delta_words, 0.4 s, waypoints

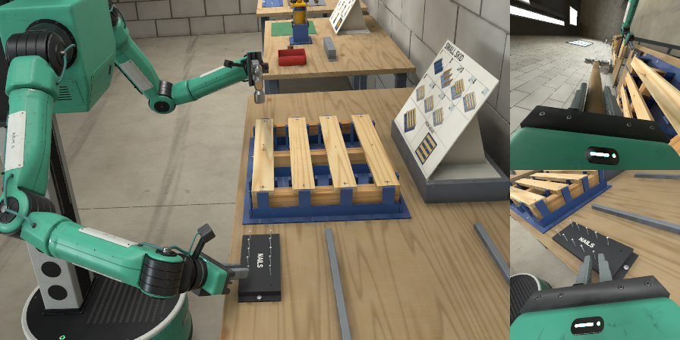R -77 705 937, 63 47 61, 70 0 -72, 14. L -25 493 1683, 6 -15 -99, 0 99 -16, 32. Base. Camera 749, -3 45 89, 100 6 0

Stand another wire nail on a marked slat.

R left 1 tipaway 0 open 1 L left 79 down 102 away 33 tipaway 7 ccw 20 tipleft 1 close 32 B500500500
